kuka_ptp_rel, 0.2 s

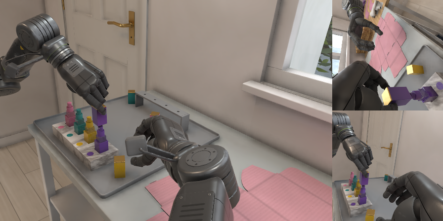R joints 57 78 -54 114 147 -38 -40, 431 -185 159, -9 71 -70, 66 57 50, 36, tips 15 21 124, 21 72 125, 4 72 125, -12 73 122, -28 75 109. L joints 71 28 -48 123 -117 83 157, 456 13 162, 50 -1 -87, 2 100 0, 11, tips 15 -28 124, 15 -64 125, 7 -45 63, -10 -43 56, -22 -42 51. Torso joints 185. Base. Camera 149 -551 472, 62 65 -44, 74 -68 5

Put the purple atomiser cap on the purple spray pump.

R: GRIP(36.6)
L: PTP_REL {A1 -0.32, A2 -0.24, A3 -0.36, A4 -0.47, A5 -0.36, A6 0.05, A7 0.37}
L: GRIP(0.0)
